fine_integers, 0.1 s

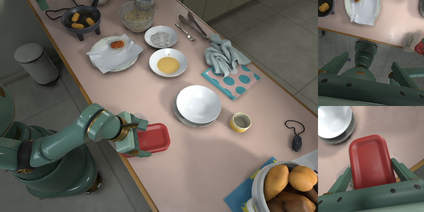R 473 -431 116, 47 -19 -86, -41 -91 -2, 97. L 411 -23 423, 0 0 -100, 0 -100 0, 110. Camera 385 -633 697, 30 41 -86, 82 -58 1
47293,-43097,11614,28768,-6163,7977,9685,41118,-2346,42324,31413,14,-28,11000

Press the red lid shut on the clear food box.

46767,-40598,11607,29509,-3813,8383,8695,41102,-2363,42331,31411,13,-14,11000
